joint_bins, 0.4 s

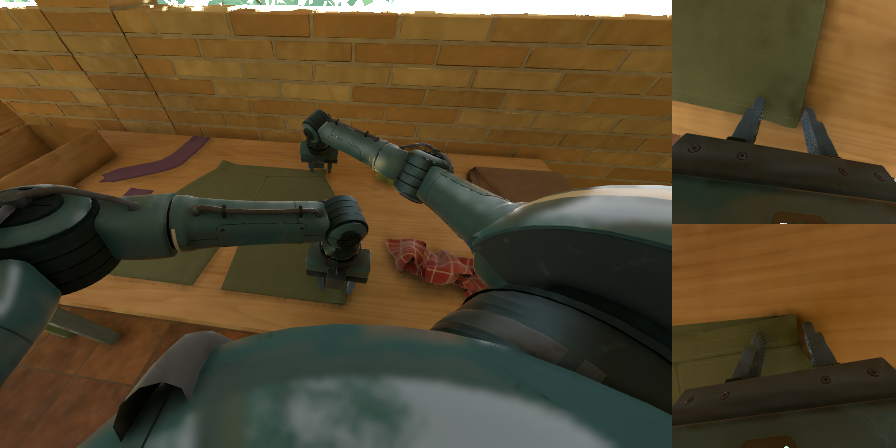R joints 67 27 -59 50 43 -72 51, 690 -322 32, 39 -19 -90, -51 -86 -4, 48. L joints 88 -16 -105 90 86 -78 69, 291 -151 29, 4 3 -100, -61 -79 -5, 48. Torso joints 350. Base. Head -30 48. Camera 97 -39 476, 58 -34 -74, -50 -87 0

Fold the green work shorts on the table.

126 127 128 126 127 131 128 110 126 129 125 128 126 130 128 110 128 128 128 128 128 128
